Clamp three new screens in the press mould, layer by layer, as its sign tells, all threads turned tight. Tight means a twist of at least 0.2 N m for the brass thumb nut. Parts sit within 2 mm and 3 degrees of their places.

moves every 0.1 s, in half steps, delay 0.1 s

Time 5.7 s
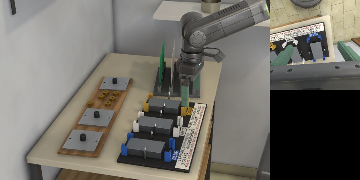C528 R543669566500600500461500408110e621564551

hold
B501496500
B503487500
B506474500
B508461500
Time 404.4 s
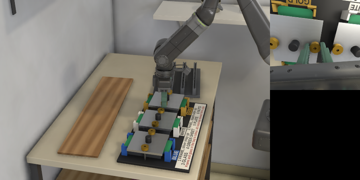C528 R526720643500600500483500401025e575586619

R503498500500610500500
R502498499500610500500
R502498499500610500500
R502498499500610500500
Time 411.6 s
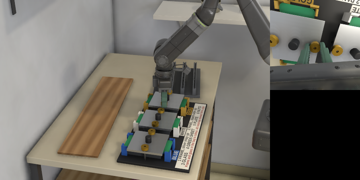C528 R526720643500600500490500401024e575586619

R503498500500608500500
R503500500500608500500
R502500499500608500500
R502500499500608500500
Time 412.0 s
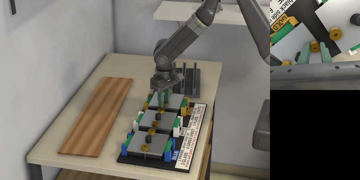C528 R526720643500600500421500439024e575586619

R502500499500610500500
R502500499498610501500
R502500499498610501500
R502500499500604500500
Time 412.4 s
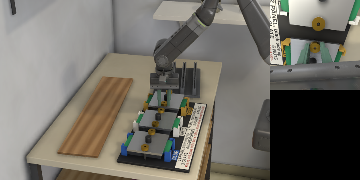C528 R526720643500600500401500515024e575586619

R501498502500566500500
R501498502500526500500
hold
hold
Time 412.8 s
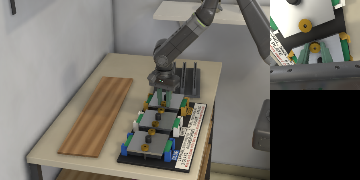C528 R526720643500600500414500551026e574586619

R502498499500526500500
R502498499500554500500
R502498499501562502500
R503498500501558502500
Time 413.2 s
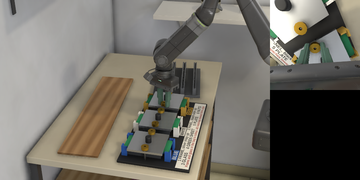C528 R526720643500600500430500572025e574586619

R503498500500536500500
hold
hold
R503498500500504500510
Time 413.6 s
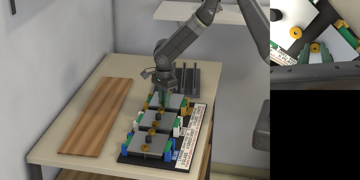C528 R526720643500600500446500584024e575586619

hold
hold
hold
R500500500500494500500
R500500500500456500500
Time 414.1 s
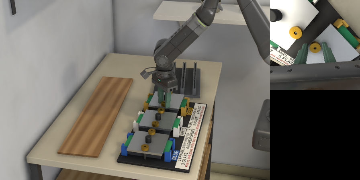C528 R526720643500600500447500585034e575586619

R502498499500416500500
R503498500500396500500
R503498500500394500500
R501500502500394500500
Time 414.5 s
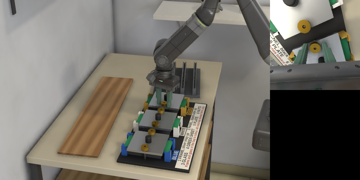C528 R526720643500600500411500547034e575586619

R500500500500394500500
R502498499500392500500
R502498499500392500500
R503498500500394500500
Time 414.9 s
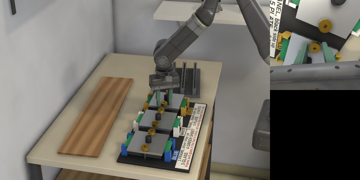C528 R526720643500600500405500468034e575586619

R503500500500394500500
R503498500500394500500
R502498499500394500500
R502498499500392500500
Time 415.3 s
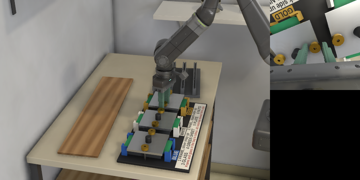C528 R526720643500600500457500410034e575586619

R501500502500392500500
R501500502500394500500
R502498499500394500500
R502498499500394500500
